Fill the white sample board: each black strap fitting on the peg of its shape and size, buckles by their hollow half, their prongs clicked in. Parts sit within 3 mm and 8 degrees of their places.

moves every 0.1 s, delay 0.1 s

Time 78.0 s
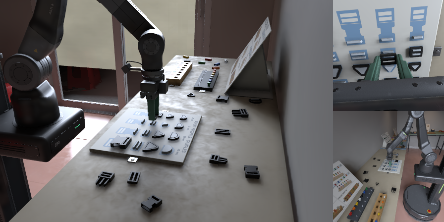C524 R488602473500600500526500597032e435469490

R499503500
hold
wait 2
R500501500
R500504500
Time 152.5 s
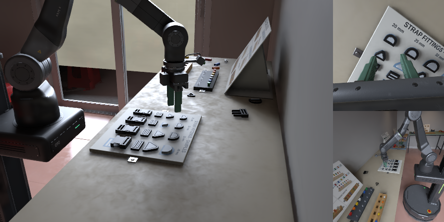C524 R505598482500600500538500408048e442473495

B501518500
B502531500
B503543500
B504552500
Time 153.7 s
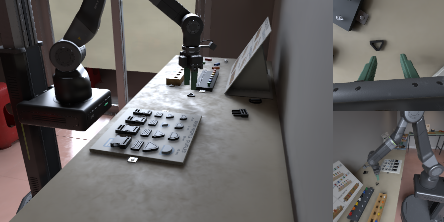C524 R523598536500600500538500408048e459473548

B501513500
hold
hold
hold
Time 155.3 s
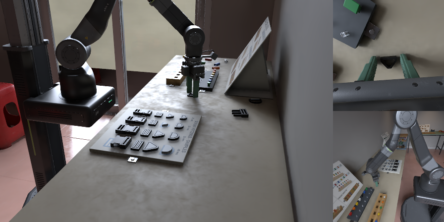C524 R525610543500600500536500407048e469478556

hold
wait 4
R499499499
hold
hold
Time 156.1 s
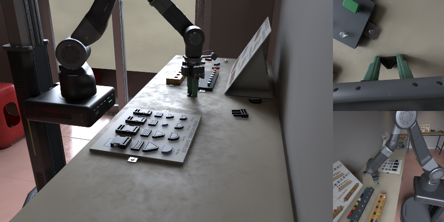C524 R525610543500600500536500407033e469478556

hold
R499492500
R498484499
R496478495500495500500
R495477489500489500500
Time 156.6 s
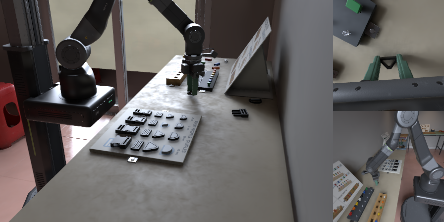C524 R525607542500600500536500407033e467476555

R491480478500479500500
R486484468500468501500
R482489460500460500500
R480494455500456500500
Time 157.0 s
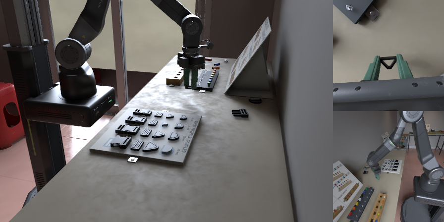C524 R522599535500600500558500419033e460472551

R479497453499454500500
R480499453499453500500
R480499453499453500500
R480500454499454500500
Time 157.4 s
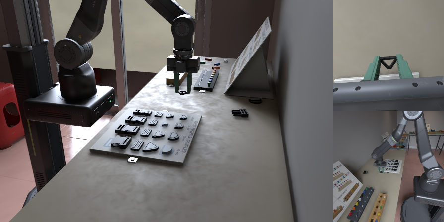C524 R513596513501600501598500482033e456471541

R479500454499454500500
R480500454499453500500
R480500454499453501500
R480502454499454501500
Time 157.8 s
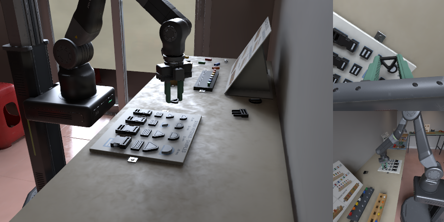C524 R505597492501600501586499550033e454471531

R482506459500458500500
R485509465500464500500
R489511476499474500500
R493511486499485500500
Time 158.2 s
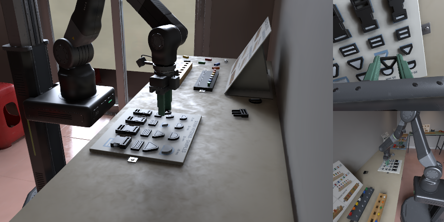C524 R498599475500600501546499589033e454474521

R496509494499493500500
R499506499
hold
R499500501
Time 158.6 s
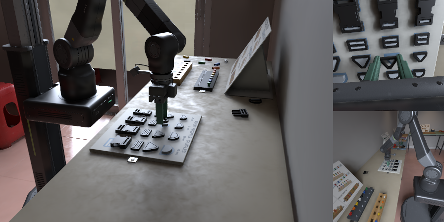C524 R495603469500600500526500596033e455476517

hold
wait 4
R500499502
hold
hold
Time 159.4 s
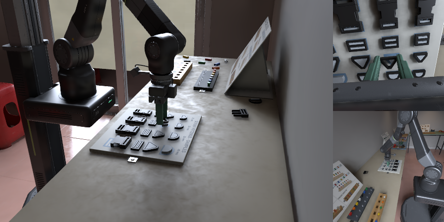C524 R495604470500600500527500596033e456476517

hold
R500500502
R501500504
R501501505500499500500
R500501504
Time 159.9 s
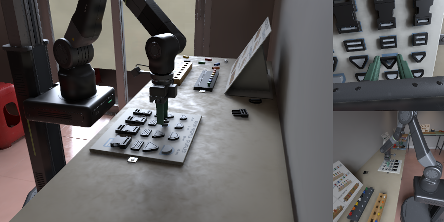C524 R496604470500600500527500596033e456476518

R499502502
R499503501
R500504500
R500504500
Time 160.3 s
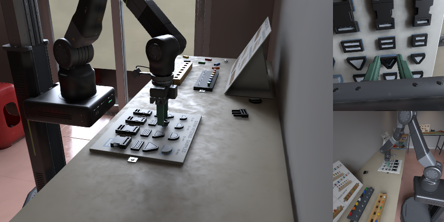C524 R496605471500600500526500597033e457477518

R499504501
R499503501
R499502501500500500512
hold
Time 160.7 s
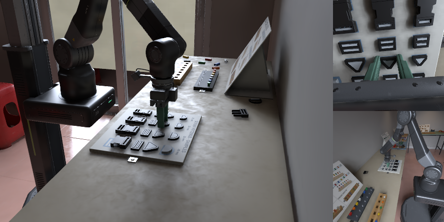C524 R496607471500600500526500597033e458478517

hold
hold
hold
hold
R500491501
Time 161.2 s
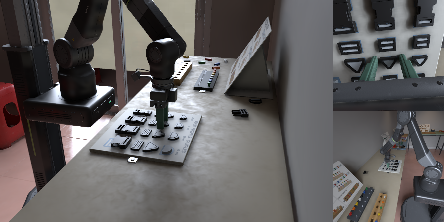C524 R496608471500600500526500597045e458478517

R500483501500500499519
R505481504499497499500
R511482508499492498500
R523484515499484497500
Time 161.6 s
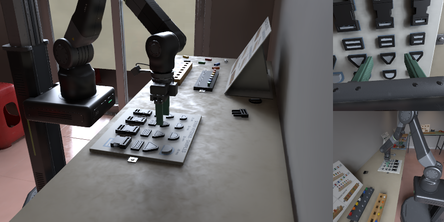C524 R497602472501600500524500597064e455475519

R533487522500478495500
R543492528500473494500
R548496531501469493500
R550499533502468492500
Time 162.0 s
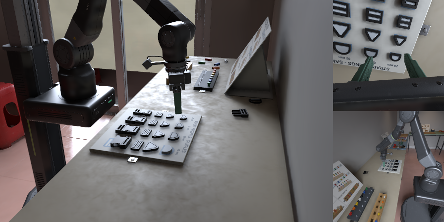C524 R508597479506600500498500600064e457474525

R550499532502469492500
R550499532503470493500
R550499532504470493500
R550499532505471493500
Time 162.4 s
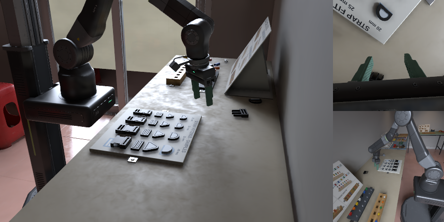C524 R533596495515598510447500585064e465478529

R550499532506472494500
R551500532507472495500
R551500532507472496500
R550501532506472496500
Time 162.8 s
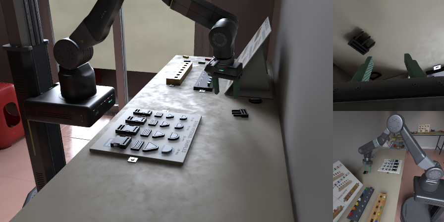C524 R553596508516596523419500559064e478488531

R549502532506474497500
R545506529505477499500
R538511524503480499500
R526512517501486499500
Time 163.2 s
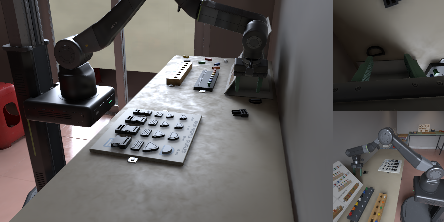C524 R577598523506593537401499517064e494506534

R515511510501492499500
R506509504500496499500
R501507501
hold
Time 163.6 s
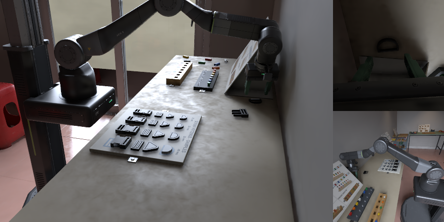C524 R586603529500592539400500501064e502518535

hold
hold
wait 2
R499499499
hold
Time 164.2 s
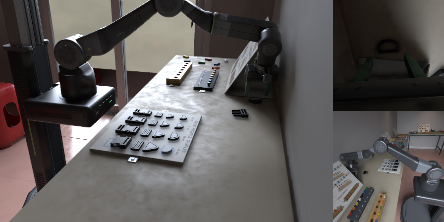C524 R586604529501592539400500501064e502518536

hold
hold
R499505500
R498510500500499500500
R499511500
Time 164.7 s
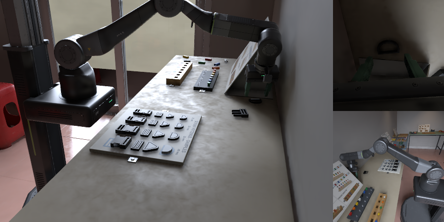C524 R586605528501592539400500501064e502518535

R499508500500499500473
R499505500
R499502500
hold
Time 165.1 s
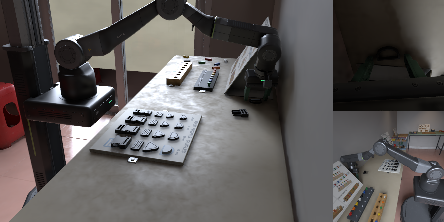C524 R585609528500592539400500500064e503521535

hold
hold
hold
hold
R499491500
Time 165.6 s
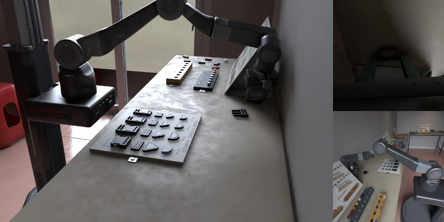C524 R585609528500592539400500500048e503521535

R498483500500501500500
R496479497500505500500
R492480492501511500500
R485481485501522500500
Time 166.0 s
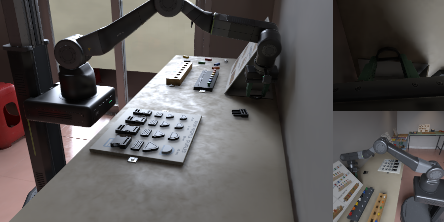C524 R585605528501592539400500502048e501517535

R478484478500532500500
R472489472499540500500
R469494468500546500500
R468497468500548500500
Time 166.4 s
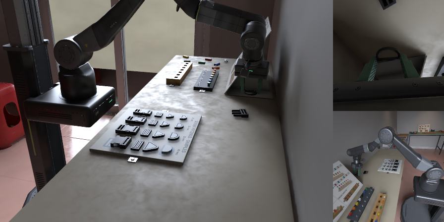C524 R576597519519592534412500548048e489500532

R468499468500548501500
R468499468499548501500
R468499467499548501500
R470499469500547500500
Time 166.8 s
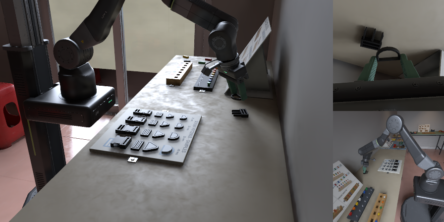C524 R563597504537592513467500595048e476486531

R471500470500546500500
R472500471499544501500
R473499472499543501500
R473500472499544500500
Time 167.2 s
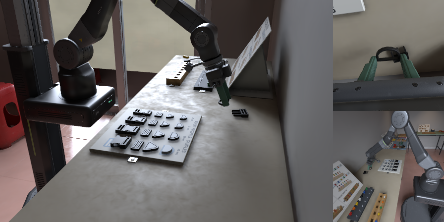C524 R550596490536592487536499593048e469480533

R472500470499545500500
R471499469499547500500
R470499468500549500500
R469500468500550500500
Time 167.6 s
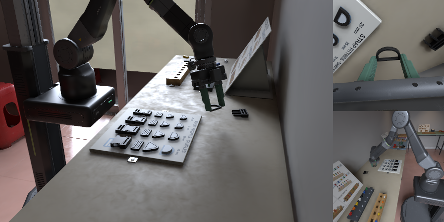C524 R537597477519592466587500549048e468480531

R468500467500551501500
R468499468499551501500
R468499468499551500500
R468499467500551500500
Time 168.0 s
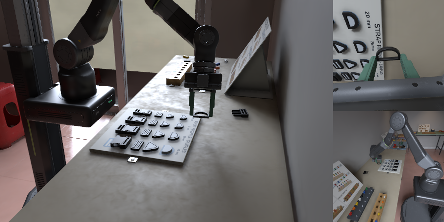C524 R524597462490592463597500475048e471484524

R468500467500551500500
R468500468500551500500
R468500469500551501500
R470502470500549501500
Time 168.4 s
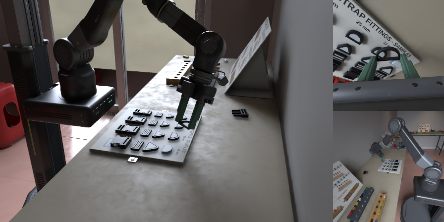C524 R510597447467592481550500414048e473492511

R473506472500543500500
R478509478500535500500
R485510486500524500500
R492509493499513500500
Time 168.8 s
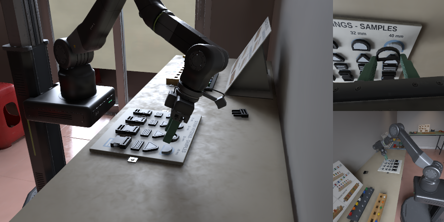C524 R500599436461592504492501400048e472501496

R497506498499505500500
R498504500
hold
hold
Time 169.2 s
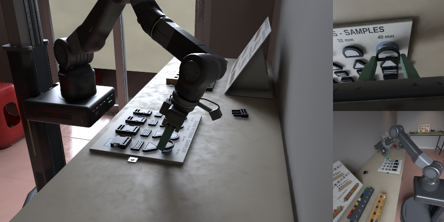C524 R497603433462592510474500403048e471504492

R500499501
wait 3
R499499502
hold
R500499502
hold
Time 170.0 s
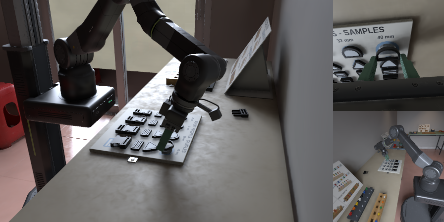C524 R496603433462592510474500403048e471503492

hold
hold
R499500501
R498502501
R498504501
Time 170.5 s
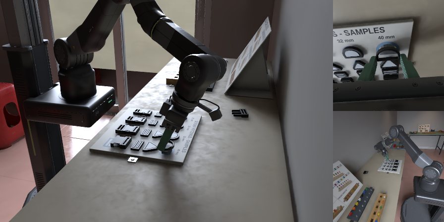C524 R497603433462592510474500403048e471504492

R499504501
R500504502
R500504502
R499503501
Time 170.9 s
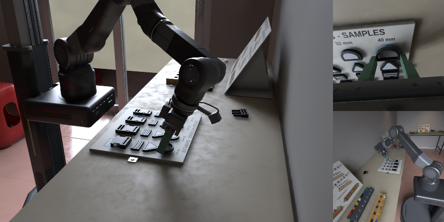C524 R496606433462592510474500403048e472504492

R499502501500501500512
hold
hold
hold
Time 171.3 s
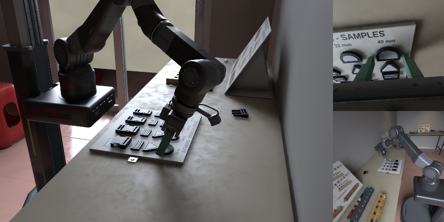C524 R496607433462592510474500404060e472505492

hold
hold
R500492501
R500484501500499499503
R504481505
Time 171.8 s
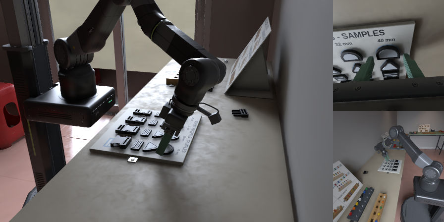C524 R497605433462592510474500403060e472505492

R510482511499499498500
R521485520499498496500
R531488528499496494500
R539493535498495493500
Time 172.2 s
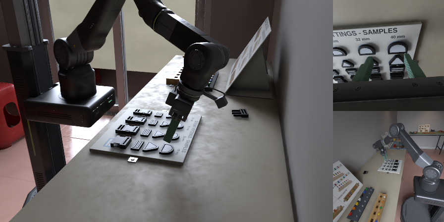C524 R503598439467594508477500403063e471500497

R543496540498495492500
R545498541498495491500
R545499541499495491500
R545499541499495491500
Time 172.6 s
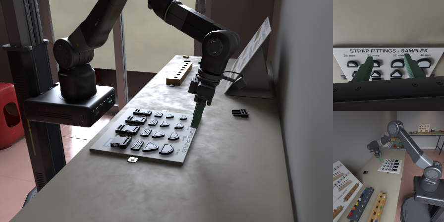C524 R523597456478597503485500401063e475495508

R545499540499495491500
R545499541499496491500
R546499541499496491500
R545501541500496492500
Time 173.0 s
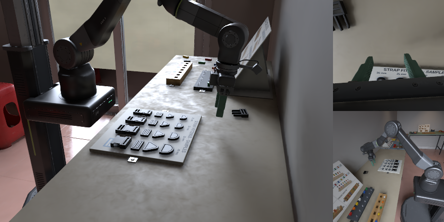C524 R543596474490600500491500400063e480494519

R544503540500497493500
R540507535500497495500
R534511530500498497500
R524513522500499498500
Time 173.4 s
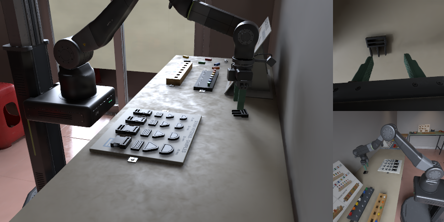C524 R562599491499600500497500400063e487498528

R514513514
R505510506
R501507501
hold
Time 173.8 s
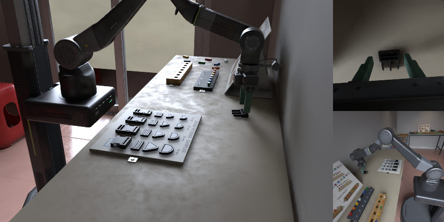C524 R567604496500600500497500400063e492503531

R499500500
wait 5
R499499499
hold
hold
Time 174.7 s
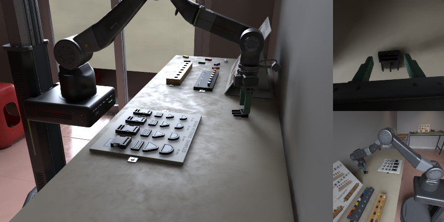C524 R567605496500600500497500400063e492504531

hold
R499505500
R499510500
R499511500
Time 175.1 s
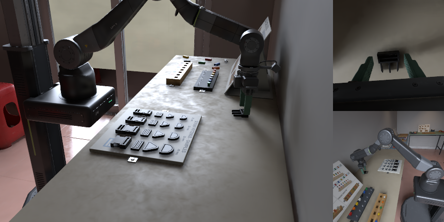C524 R567606496500600500497500400063e493504531

R499508500500499500473
R499505500
hold
hold
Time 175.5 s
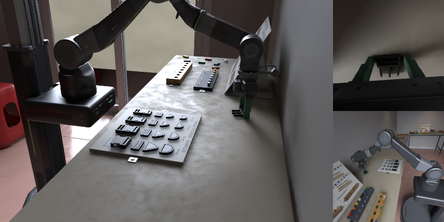C524 R567610496500600500498500400051e494506531

hold
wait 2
R499492501
R498484500
R493478498500495500500
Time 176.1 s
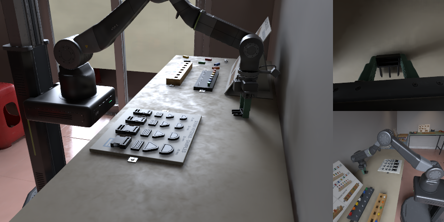C524 R567609496500600500498500400047e493505531

R485478494500489500500
R472479489500479500500
R459483484500469500500
R449488479500461500500
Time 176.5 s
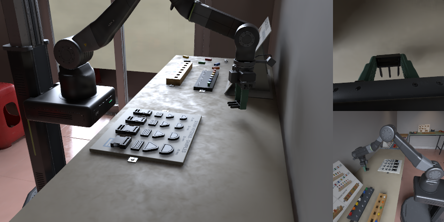C524 R561600493500600500516500401047e487497530

R443493476500457500500
R440497476500456501500
R440499476500455501500
R440499476500455501500
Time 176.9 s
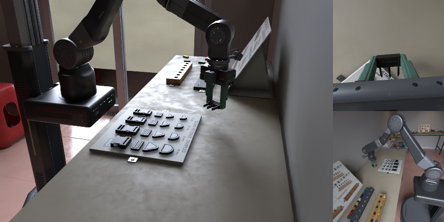C524 R537596483501600500571500430047e473485525

R440499476500457500500
R440499476499458500500
R440499476499458501500
R440499476499458501500
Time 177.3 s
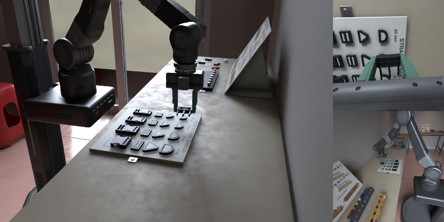C524 R510597472501600500599499489047e459477520

R441500476500459501500
R441499476500460501500
R440499476500460500500
R440501476499461500500
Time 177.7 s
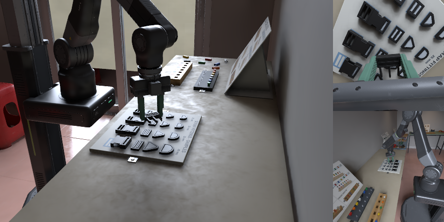C524 R487597462500600501590500543047e447473515

R441504477499462501500
R447508479499466501500
R455511482499471501500
R468513487500479501500
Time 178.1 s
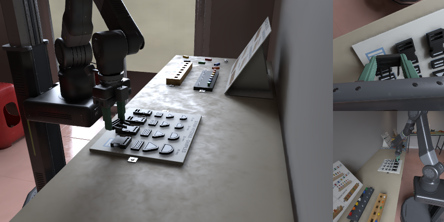C524 R462598451501600500552499585047e437472509

R481513492500487500500
R492511497499494500500
R498507500
R500504501
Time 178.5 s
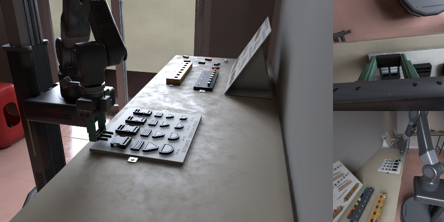C524 R449604446501600501527499596047e435474503

hold
hold
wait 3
R501499501
hold
